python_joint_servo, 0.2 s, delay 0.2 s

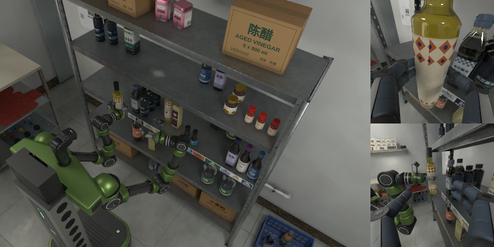R joints 21 55 107 135 -103 78, 509 -153 1146, 25 97 0, 97 -25 0, 82, tips 0 -50 145, 12 49 147, -12 49 147. L joints -27 48 138 -21 -105 96, 576 148 1089, 81 55 -21, 56 -83 0, 52, tips 0 33 144, 12 -36 146, -12 -35 146. Torso joints 272. Base. Camera -370 -883 2442, 59 32 -74, 56 -83 8
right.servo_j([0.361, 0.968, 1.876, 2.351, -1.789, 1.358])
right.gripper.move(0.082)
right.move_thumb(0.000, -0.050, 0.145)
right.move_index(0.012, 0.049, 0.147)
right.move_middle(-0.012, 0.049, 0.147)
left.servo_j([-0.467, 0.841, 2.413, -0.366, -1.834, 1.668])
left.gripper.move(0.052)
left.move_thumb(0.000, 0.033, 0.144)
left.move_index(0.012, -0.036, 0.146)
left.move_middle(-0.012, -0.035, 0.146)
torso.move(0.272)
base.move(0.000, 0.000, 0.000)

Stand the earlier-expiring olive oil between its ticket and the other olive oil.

right.servo_j([0.362, 0.967, 1.878, 2.351, -1.789, 1.358])
right.move_index(0.012, 0.048, 0.147)
left.servo_j([-0.355, 0.857, 2.504, 0.111, -1.949, 1.731])
left.gripper.move(0.037)
left.move_thumb(0.000, -0.004, 0.130)
left.move_index(0.012, -0.001, 0.135)
left.move_middle(-0.012, 0.000, 0.135)
